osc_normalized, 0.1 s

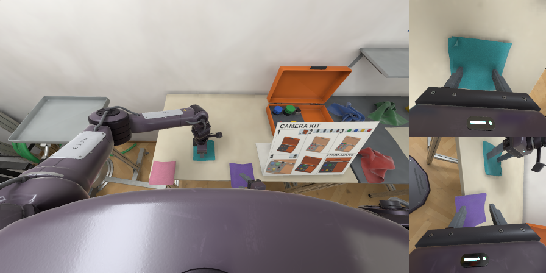R 248 -171 89, 66 26 -71, 73 -1 68, 55. L 438 14 15, -1 -1 -100, -100 -4 1, 68. Base. Head 0 60. Camera 120 -2 726, 50 0 -87, 0 -100 0

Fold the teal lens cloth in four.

[0.000, 0.000, 0.000, 0.000, 0.000, 0.000, 0.00, -0.008, -0.001, -0.002, 0.001, -0.001, 0.074, -0.24, 0.000, 0.000, 0.000, 0.000, 0.000]
